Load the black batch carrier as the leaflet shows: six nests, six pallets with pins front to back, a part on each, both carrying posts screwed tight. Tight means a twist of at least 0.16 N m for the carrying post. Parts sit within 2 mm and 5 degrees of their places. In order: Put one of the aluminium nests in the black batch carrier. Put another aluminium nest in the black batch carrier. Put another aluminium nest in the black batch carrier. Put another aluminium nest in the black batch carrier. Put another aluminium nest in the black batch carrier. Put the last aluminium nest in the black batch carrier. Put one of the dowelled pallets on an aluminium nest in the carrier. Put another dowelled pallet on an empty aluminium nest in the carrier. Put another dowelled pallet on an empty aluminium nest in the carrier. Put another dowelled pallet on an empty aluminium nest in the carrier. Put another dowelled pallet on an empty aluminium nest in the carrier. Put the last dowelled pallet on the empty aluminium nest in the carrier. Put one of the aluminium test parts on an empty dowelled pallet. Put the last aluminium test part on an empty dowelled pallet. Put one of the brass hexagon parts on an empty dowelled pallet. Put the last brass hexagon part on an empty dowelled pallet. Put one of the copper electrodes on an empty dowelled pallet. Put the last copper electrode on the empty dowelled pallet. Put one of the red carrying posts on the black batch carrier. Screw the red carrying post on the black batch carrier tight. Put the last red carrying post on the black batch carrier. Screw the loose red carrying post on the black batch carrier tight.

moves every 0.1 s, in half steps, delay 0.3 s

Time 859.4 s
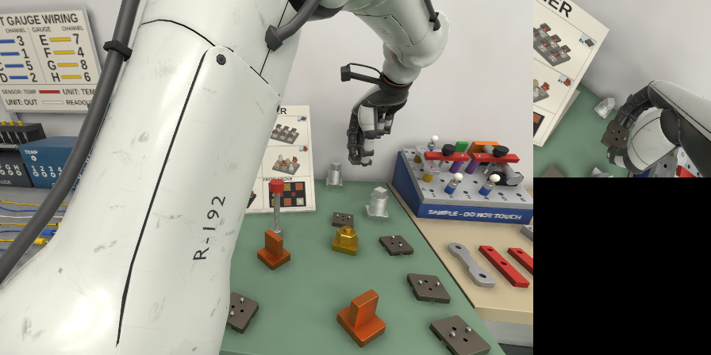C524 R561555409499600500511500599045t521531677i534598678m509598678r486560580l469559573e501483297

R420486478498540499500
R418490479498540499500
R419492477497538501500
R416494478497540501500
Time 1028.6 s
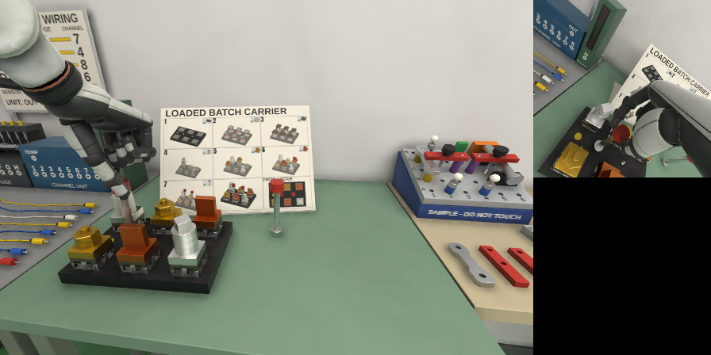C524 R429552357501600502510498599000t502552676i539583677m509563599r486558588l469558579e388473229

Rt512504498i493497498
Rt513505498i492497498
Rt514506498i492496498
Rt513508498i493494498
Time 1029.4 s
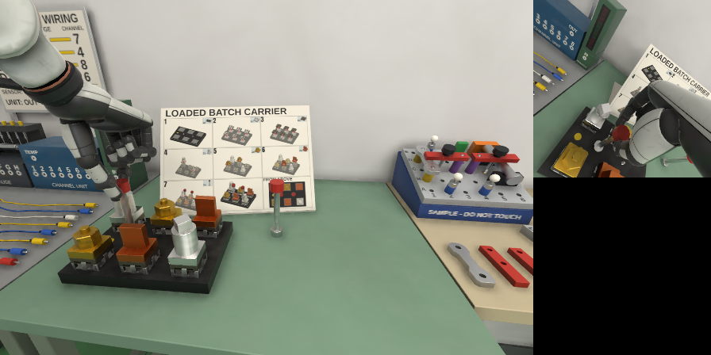C524 R429552357501600502510498599011t515545677i527591678m509563599r486558588l469558579e388473230

Rt499496499i502503499
Rt492499500i508501500
Rt485504500i515496500
Rt482509500i517492500
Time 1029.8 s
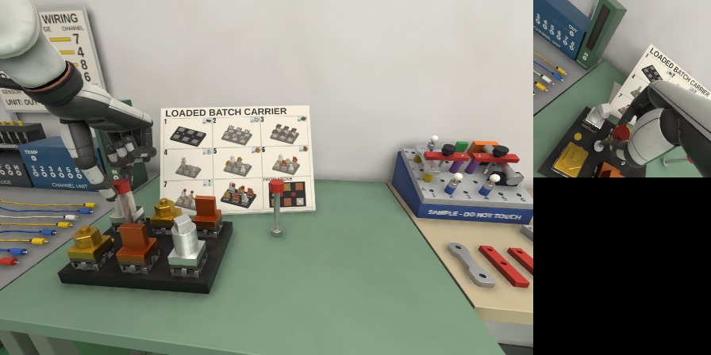C524 R429552357501600502510498599015t521542676i522595677m509563599r486558588l469558579e388473229

Rt487510500i511491500
Rt496509500i503491500
Rt505509499i497491499
Rt508510499i495491498
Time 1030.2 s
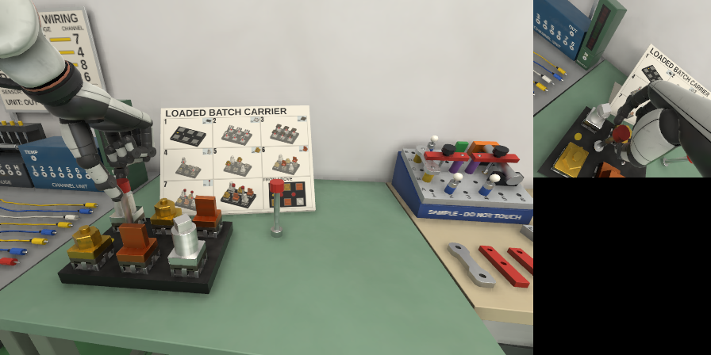C524 R429552357501600502510498599011t506545676i537592677m509563599r486558588l469558579e388473229

R500500500t509507500i496495499
Rt509506500i496496499
Rt510505499i495497498
Rt511504498i493498498
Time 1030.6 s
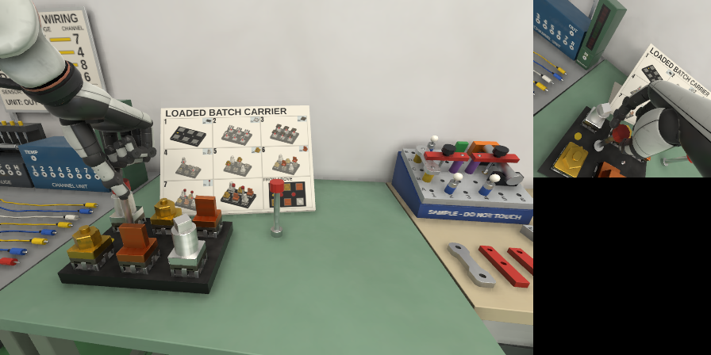C524 R429552357501600502510498599000t502552676i539583677m509563599r486558588l469558579e388473229

Rt513505498i493497498
Rt513506498i492496498
Rt513507498i492495498
Rt513508498i493494498
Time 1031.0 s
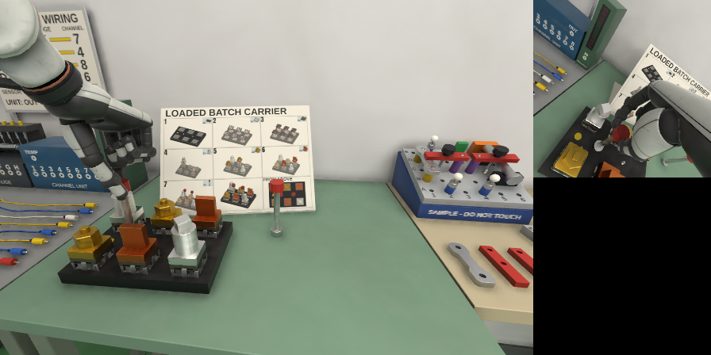C524 R429552357501600502510498599004t506549677i535586678m509563599r486558588l469558579e388473229

Ri495492498
Rt505500500i497501500
Rt503497499i499504499
Rt501496499
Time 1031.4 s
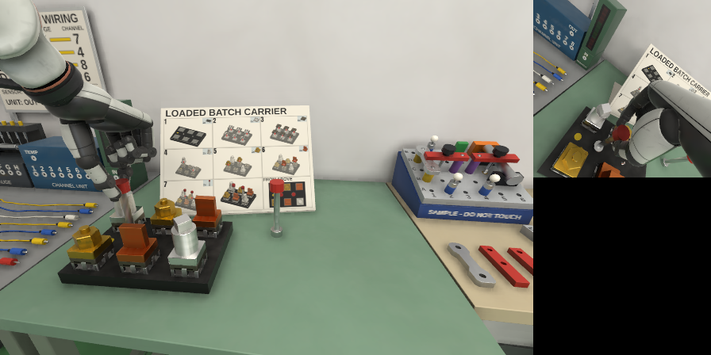C524 R429553357501600502510498599011t516545677i525592678m509563599r486558588l469558579e388473230

Rt495498500i506502500
Rt487502500i513498500
Rt482507500i517493500
Rt484510500i514491500
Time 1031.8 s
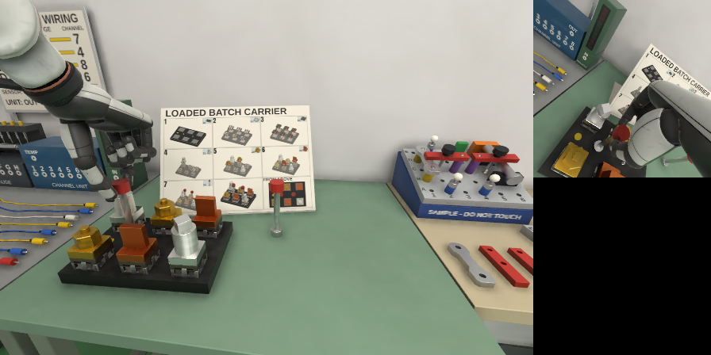C524 R429553357501600502510498599016t521542676i522595677m509563599r486558588l469558579e388473230

Rt493509500i506491500
Rt502510499i499491499
Rt508510499i495491498
Rt509507500i495494499
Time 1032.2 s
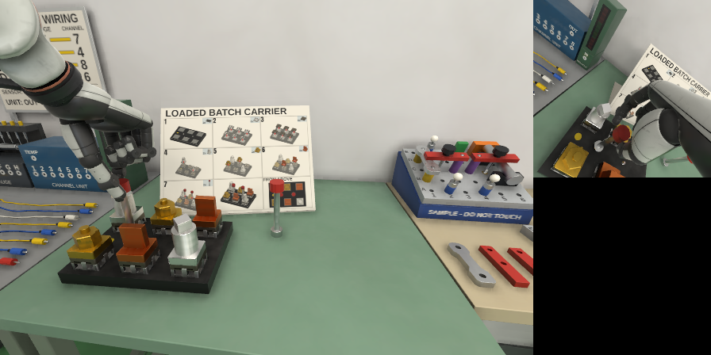C524 R429553357501600502510498599008t503547677i540590678m509563599r486558588l469558579e388473230

Ri496496499
Rt509505499i495497498
Rt510505499i494497498
Rt512505498i493497498
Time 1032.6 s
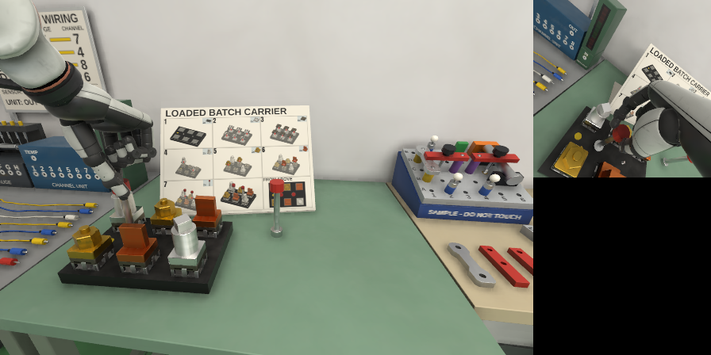C524 R429553357501600502510498599000t503552677i539583677m509563599r486558588l469558579e388473229

Rt513505498i493496498
Rt513506498i492495498
Rt513508498i493494498
Rt511509497i494493498
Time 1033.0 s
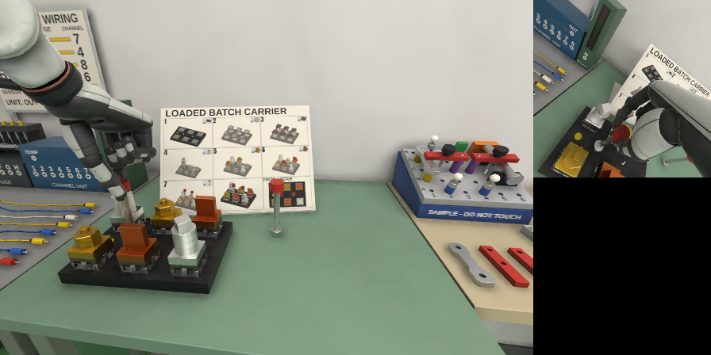C524 R429553357501600502510498599006t507548677i534587678m509563599r486558588l469558579e388473229

Rt506501499i496501499
Rt503498499i498503499
Rt501496500i499504500
Rt498497500i503503500
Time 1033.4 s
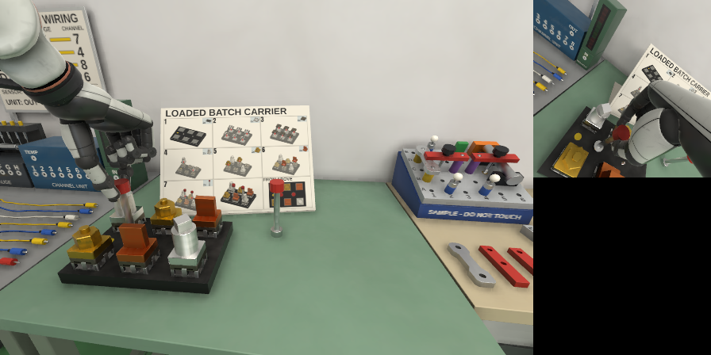C524 R429553357501600502510498599012t518544677i524592678m509563599r486558588l469558579e388473230

Rt490500500i510500500
Rt483505500i516495500
Rt482510500i516491500
Rt490510500i510491500
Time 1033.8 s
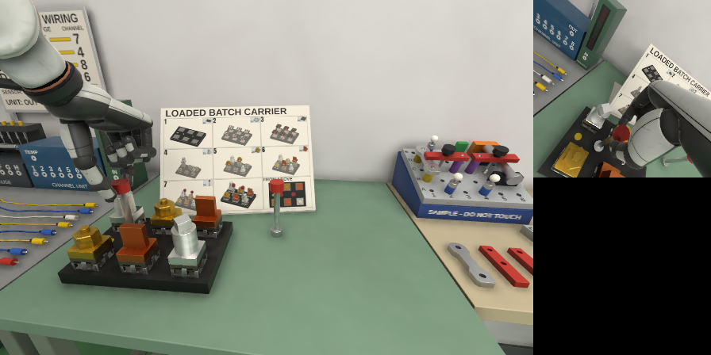C524 R429553357501600502510498599017t521541677i522596678m509563599r486558588l469558579e388473230

Rt499510499i502491499
Rt506510499i496491498
Rt508510499i494491498
Rt509506500i496495499
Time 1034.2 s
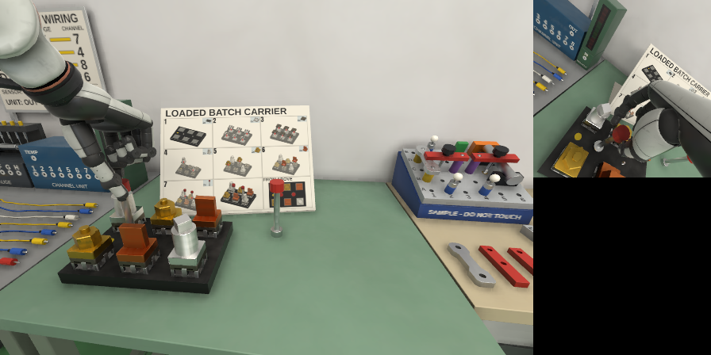C524 R429553357501600502510498599005t501549677i541588678m509563599r486558588l469558579e388473230

Ri496496499
Rt510505499i495497498
Rt511505498i493497498
Rt513505498i492497498
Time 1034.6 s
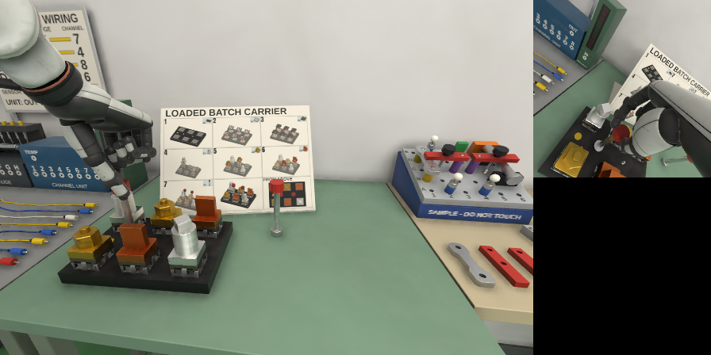C524 R429553357501600502510498599000t502552677i538583678m509563599r486558588l469558579e388473229

Rt514506498i492496498
Rt513507498i492495498
Rt512509497i494493497
Ri496492498
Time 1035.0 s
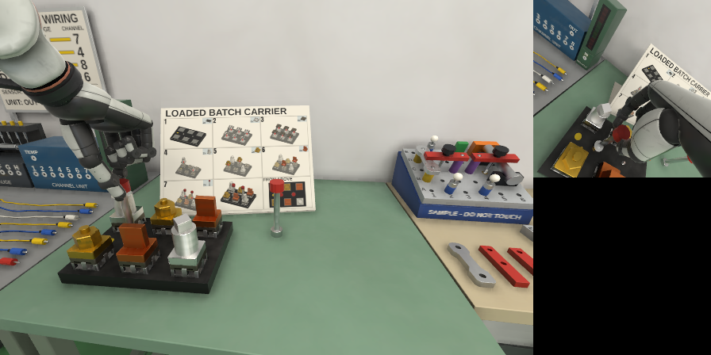C524 R429553357501600502510498599007t509547677i532588678m509563599r486558588l469558579e388473230

Rt503499499i497501499
Rt501496500i499504500
Rt499496500i501504500
Rt493498500i507502500
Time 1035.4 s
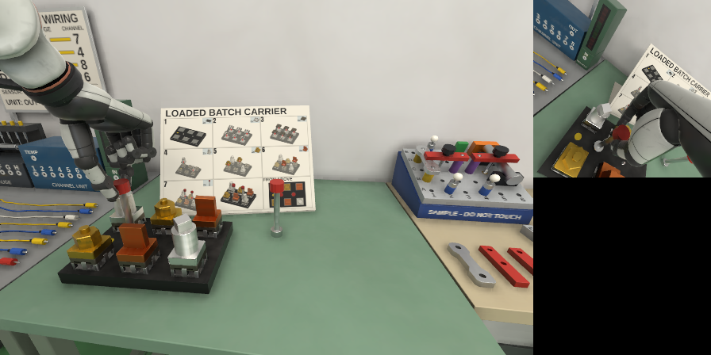C524 R429553357501600502510498599012t521545677i522592678m509563599r486558588l469558579e388473230

Rt486503500i514497500
Rt482508500i517492500
Rt486510500i513491500
Rt495510499i505491499
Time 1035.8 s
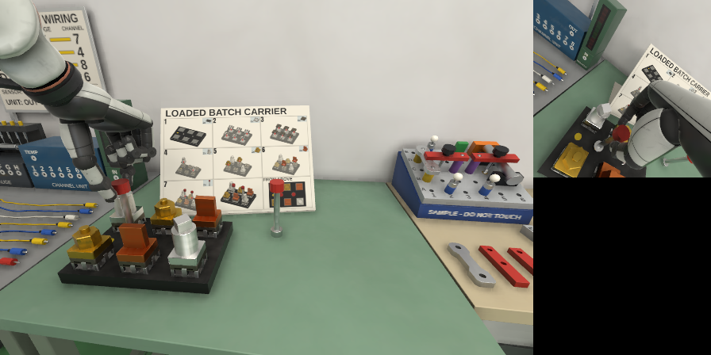C524 R429553357501600502510498599017t519541677i524596678m509563599r486558588l469558579e388473230

Rt503510499i497491498
Rt507510499i494491498
Rt508507500
Rt509506499i497496499
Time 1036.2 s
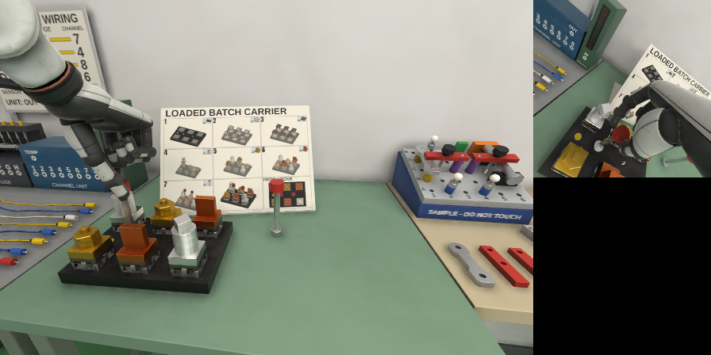C524 R429553357501600502510498599003t501550677i542586678m509563599r486558588l469558579e388473230

Rt510505499i496497499
Rt511505499i494498499
Rt513505498i493498498
Rt514506498i492497498
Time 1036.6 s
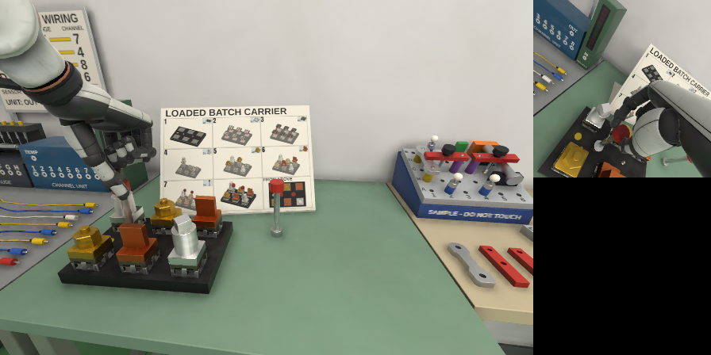C524 R429552357501600502510498599000t503551677i538583677m509563599r486558588l469558579e388473229

Rt514507498i492495498
Rt512508498i492494498
Rt510509497
Rt505500499i497501499
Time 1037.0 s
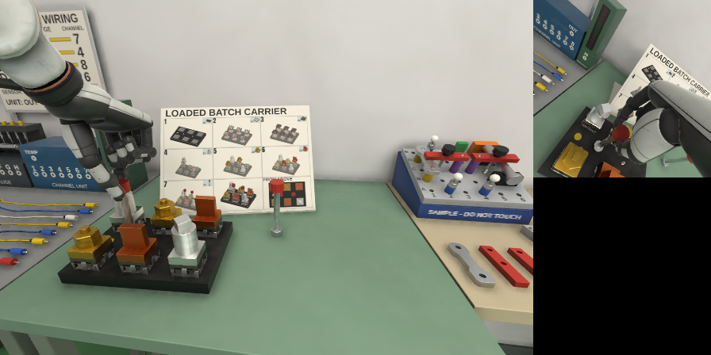C524 R429553357501600502510498599009t512546677i530590678m509563599r486558588l469558579e388473230

Rt503497499i499503499
Rt501496500i500504500
Rt496498500i504502500
Rt488501500i511499500
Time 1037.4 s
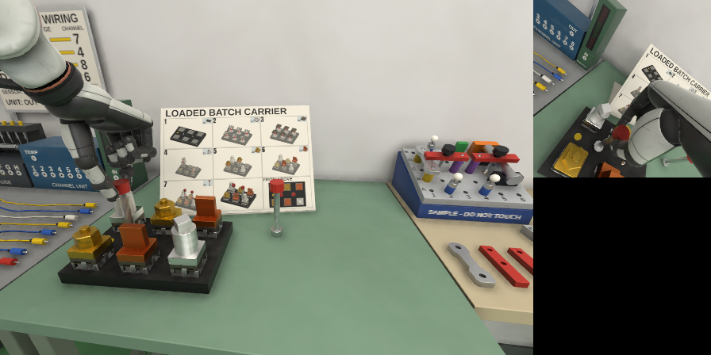C524 R429553357501600502510498599012t520544677i523593678m509563599r486558588l469558579e388473230

Rt482506500i516494500
Rt483510500i515491500
Rt491510500i508491500
Rt500510499i500491499
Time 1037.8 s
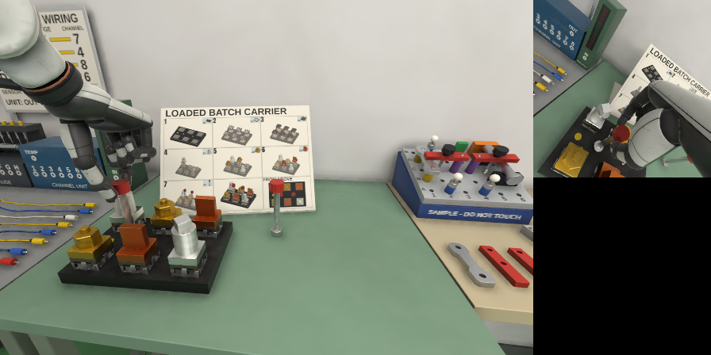C524 R429553357501600502510498599016t513542676i530595678m509563599r486558588l469558579e388473230

Rt507510499i495491498
R500500500t508509499i495492498
Rt509506500i496496499
Rt510505500i496497499
